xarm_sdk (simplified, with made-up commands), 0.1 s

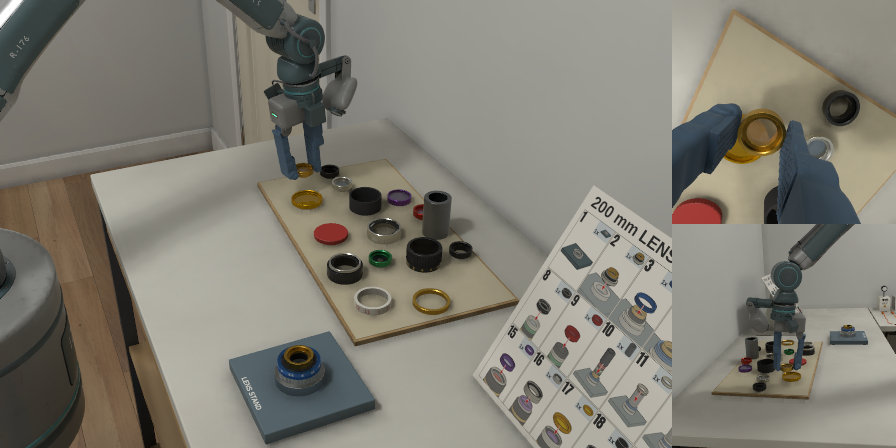R 647 186 66, 11 2 -99, 97 19 11, 36. Base. Camera 172 -1038 757, 33 78 -53, 92 -40 0
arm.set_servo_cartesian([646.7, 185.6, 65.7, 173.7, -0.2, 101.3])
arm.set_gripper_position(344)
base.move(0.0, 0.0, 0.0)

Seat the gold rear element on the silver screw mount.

arm.set_servo_cartesian([623.5, 128.8, 83.4, 174.1, -0.1, 101.3])
arm.set_gripper_position(222)
base.move(0.2, -0.1, 0.0)
